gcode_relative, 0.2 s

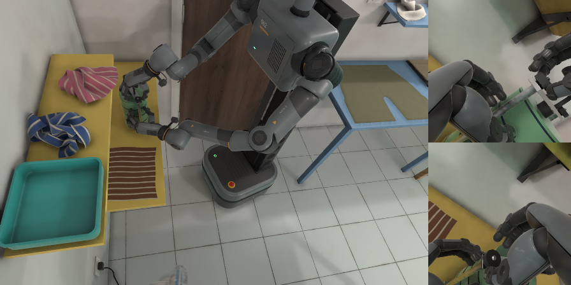R 618 -125 233, 6 -2 -100, 93 -36 6, 40, tips 17 18 123, 26 75 124, 6 75 124, -13 40 66. L 618 -125 149, 2 -100 1, -100 -2 0, 39, tips 17 -17 123, 26 -72 125, 6 -73 125, -15 -68 121. Base. Camera 768 619 1026, -36 -45 -82, -88 45 14

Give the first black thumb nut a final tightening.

T1 G91 G1 X-1.5 Y0.3 Z3.0 A0.0 B0.0 C0.0 S39.1
T2 G91 G1 X-0.1 Y6.3 Z0.1 A0.0 B0.0 C0.0 S37.4
T2 M100 (index) 0.3 -1.7 0.1
T2 M100 (ring) -0.7 -3.0 0.0
